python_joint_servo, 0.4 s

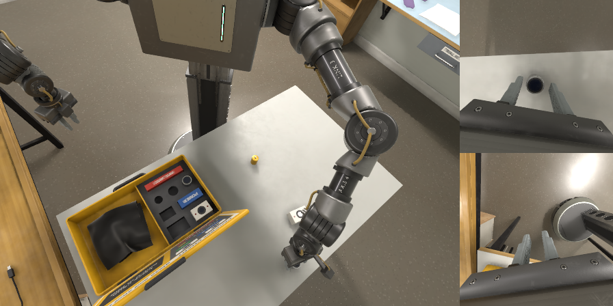R joints 95 71 -123 132 -66 -17 71, 319 -421 149, 0 0 -100, -97 25 0, 24. L joints 80 35 -122 63 -45 -6 -28, 637 434 50, 25 14 -96, 48 -87 0, 54. Torso joints 847. Camera 720 153 875, -48 0 -88, -15 98 9
right.servo_j([1.660, 1.245, -2.154, 2.297, -1.160, -0.302, 1.237])
right.gripper.move(0.024)
left.servo_j([1.398, 0.618, -2.123, 1.096, -0.781, -0.105, -0.492])
left.gripper.move(0.054)
torso.move(0.847)

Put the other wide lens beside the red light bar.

right.servo_j([1.660, 1.244, -2.154, 2.296, -1.160, -0.301, 1.237])
left.servo_j([1.365, 0.602, -2.123, 1.056, -0.754, -0.099, -0.503])
